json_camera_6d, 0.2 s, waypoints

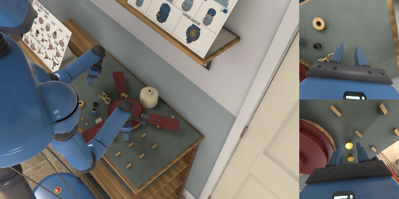R -124 179 1672, -6 63 77, 8 78 -63, 44. L -346 -110 1859, -34 63 70, -15 -77 62, 38. Base. Camera 2284, 6 -63 -78
{"right": {"position": [-0.124, 0.179, 1.672], "rotation": [0.995, -0.026, 0.098, 0.082, 0.775, -0.626], "gripper": 0.044}, "left": {"position": [-0.346, -0.110, 1.859], "rotation": [-0.929, -0.104, -0.356, -0.150, -0.772, 0.618], "gripper": 0.038}, "base": [0.000, 0.000, 0.000]}

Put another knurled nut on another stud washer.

{"right": {"position": [-0.125, 0.178, 1.673], "rotation": [0.982, -0.102, 0.159, 0.180, 0.769, -0.613], "gripper": 0.044}, "left": {"position": [-0.346, -0.110, 1.859], "rotation": [-0.929, -0.104, -0.356, -0.150, -0.772, 0.618], "gripper": 0.038}, "base": [0.000, 0.000, 0.000]}
